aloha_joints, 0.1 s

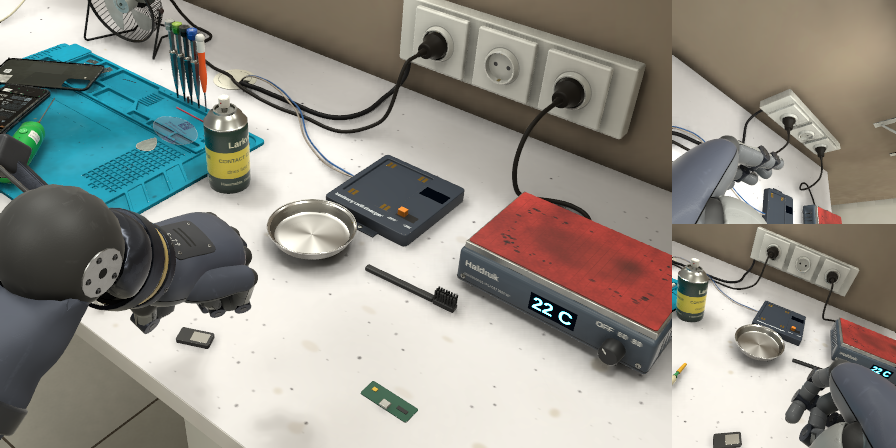R joints 38 34 -34 115 -118 75 -163, 492 -66 103, -10 30 -95, 77 63 12, 15, tips 17 26 107, 17 68 108, 6 43 74, -10 40 66, -21 39 60. L joints -41 48 51 131 81 -34 96, 441 392 240, 67 -75 2, -69 -60 41, 96, tips 15 12 123, 21 -106 124, 4 -106 125, -13 -107 122, -28 -104 102. Torso joints 585. Camera 564 -576 568, 8 79 -61, 100 -9 2
[-0.719, 0.830, 0.883, 2.281, 1.421, -0.600, 1.671, 1.00, 0.015, 0.012, 0.123, 0.021, -0.106, 0.124, 0.004, -0.106, 0.125, -0.013, -0.107, 0.122, -0.028, -0.104, 0.102, 0.655, 0.588, -0.597, 2.008, -2.066, 1.303, -2.853, 0.16, 0.017, 0.026, 0.107, 0.017, 0.068, 0.108, 0.006, 0.043, 0.074, -0.010, 0.040, 0.066, -0.021, 0.039, 0.060, 0.585]

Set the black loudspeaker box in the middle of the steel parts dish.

[-0.719, 0.830, 0.882, 2.281, 1.422, -0.599, 1.670, 1.00, 0.015, 0.012, 0.123, 0.021, -0.106, 0.124, 0.004, -0.106, 0.125, -0.013, -0.107, 0.122, -0.028, -0.104, 0.102, 0.695, 0.536, -0.713, 2.006, -2.183, 1.355, -2.890, 0.16, 0.017, 0.026, 0.107, 0.017, 0.069, 0.108, 0.006, 0.043, 0.073, -0.010, 0.040, 0.066, -0.021, 0.039, 0.060, 0.586]
